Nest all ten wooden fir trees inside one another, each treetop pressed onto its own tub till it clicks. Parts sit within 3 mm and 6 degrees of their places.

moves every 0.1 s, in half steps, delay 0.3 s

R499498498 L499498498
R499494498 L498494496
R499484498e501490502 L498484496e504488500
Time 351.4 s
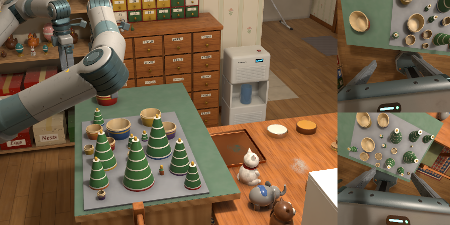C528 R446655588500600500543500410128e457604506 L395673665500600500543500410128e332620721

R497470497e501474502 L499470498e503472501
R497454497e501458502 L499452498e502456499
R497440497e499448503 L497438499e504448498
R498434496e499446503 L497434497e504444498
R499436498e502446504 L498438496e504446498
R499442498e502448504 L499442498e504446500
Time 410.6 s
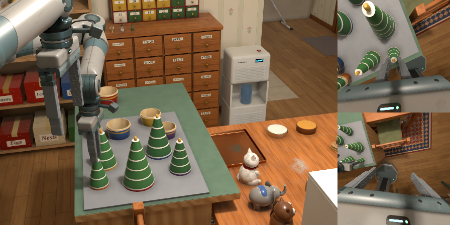C528 R441619470500600500486500401128e405568395 L434707561500600500486500401029e425620643

L498498501500500500471
hold
hold
hold
L497494499
L492474502
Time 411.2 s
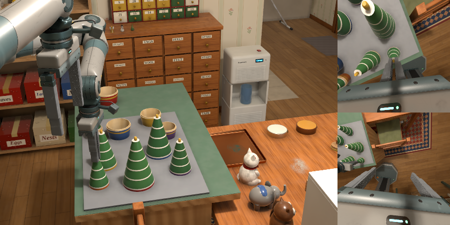C528 R441619470500600500486500401128e405568395 L434708561500600500486500401009e425620643

L485450507
L476420515
L471398524
L467380535e460432538
L465370544
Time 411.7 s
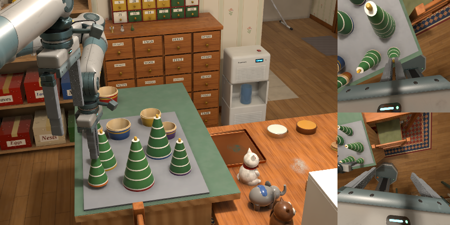C528 R442619470500600500486500401128e405568395 L433704562500600500486500401009e425619644

L464368556
L465372569
L468384585
L473402600
L474426617e373500578
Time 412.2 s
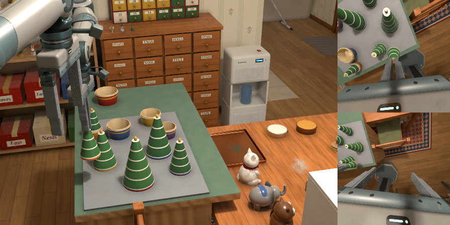C528 R441619470500600500486500401128e405568395 L428680570501600500486500401009e416607653

L476450630
L476474641
L479492646
L480508650
L483520651
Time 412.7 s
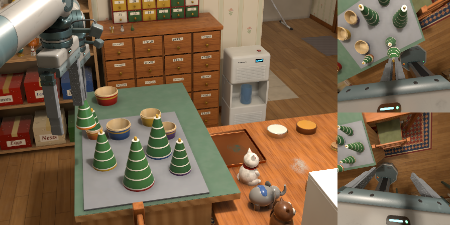C528 R441619470500600500486500401128e405567395 L423663592500600499486499401009e392604668

L484528648
L484534644e377544514
L486536632e396542508
L487534616e414536504
L491528592e437524502
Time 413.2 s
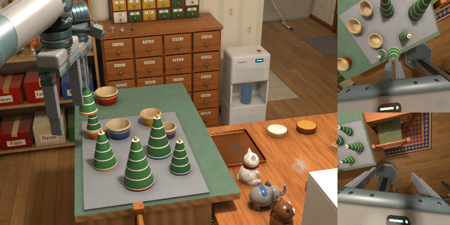C528 R441619470500600500486500401128e405567395 L420666621500600499486499401009e362613679

L493522567e462512500
L496512539
L496506520
hold
hold
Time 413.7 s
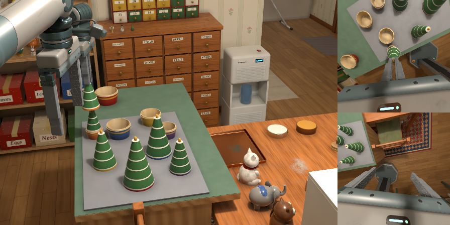C528 R441619470500600500486500401128e405568395 L419672641500600499486499401009e344619680

L497498499
hold
L499508498
L497526499
L497550499
L497572499
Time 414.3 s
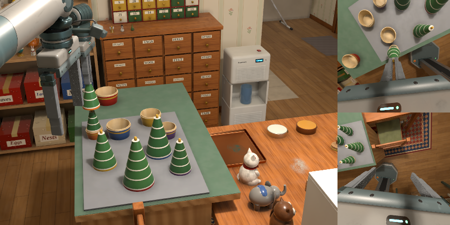C528 R441619470500600500486500401128e405568395 L418673643500600500486500401009e343620680

L497586499
L497590499
L497582497e500504500
L497570497
L497552497
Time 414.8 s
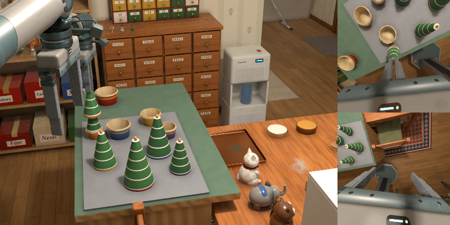C528 R441619470500600500486500401128e405568395 L419683643499600500486500401009e342619680

L497538499
L497526499
L497522499
L499518498
L499520498
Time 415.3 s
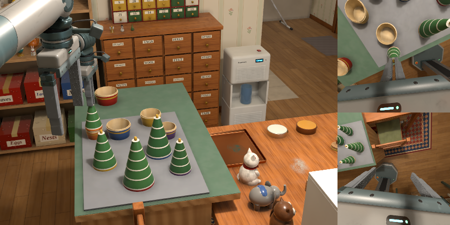C528 R441619470500600500486500401128e405568395 L418697643500600500486500401009e342620680

L497522499
hold
hold
hold
L490484493
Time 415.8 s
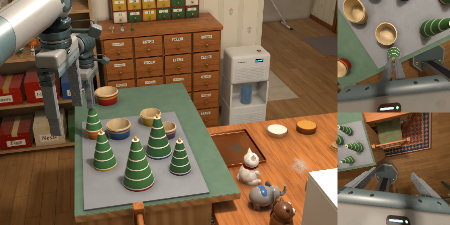C528 R441619470500600500486500401128e405568395 L419700643500600500486500401009e343619680

L486452489
L485420481e491504500
L494398477e503502501
L511400475e527500501
L534412478
L568430484
